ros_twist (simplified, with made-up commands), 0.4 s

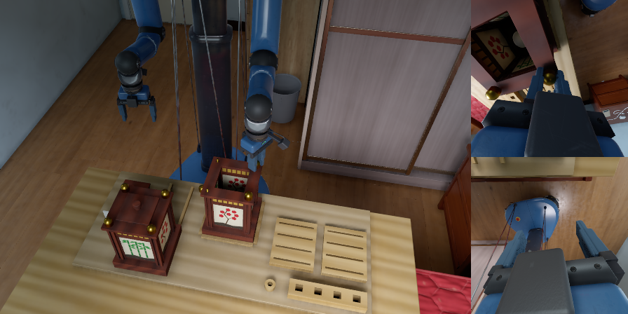R 310 -225 984, 1 0 -100, 0 -100 0, 94. L 537 185 1000, 0 0 -100, -76 65 0, 23. Base. Camera 1407 152 1940, -69 -2 -72, -3 100 0

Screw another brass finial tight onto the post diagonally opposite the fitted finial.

right_twist: {linear: {x: 0.000, y: 0.000, z: 0.000}, angular: {x: 0.00, y: 0.00, z: 0.00}}
right_gripper: {position: 0.094}
left_twist: {linear: {x: -0.001, y: 0.000, z: 0.000}, angular: {x: -0.01, y: 0.00, z: -1.61}}
left_gripper: {position: 0.000}
cmd_vel: {linear: {x: 0.000, y: 0.000}, angular: {z: 0.000}}
